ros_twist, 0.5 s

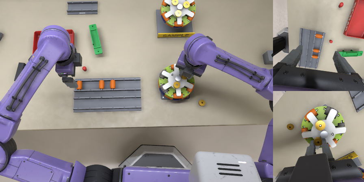R 476 -43 100, 0 0 -100, 39 92 0, 23. L 438 365 175, 0 0 -100, 100 7 0, 94. Base. Camera 142 132 963, 29 1 -96, 5 -100 0

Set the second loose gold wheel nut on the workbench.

right_twist: {linear: {x: 0.001, y: 0.000, z: 0.010}, angular: {x: 0.00, y: 0.01, z: 0.00}}
right_gripper: {position: 0.016}
left_twist: {linear: {x: 0.000, y: 0.000, z: 0.000}, angular: {x: 0.00, y: 0.00, z: 0.00}}
left_gripper: {position: 0.094}
cmd_vel: {linear: {x: 0.000, y: 0.000}, angular: {z: 0.000}}
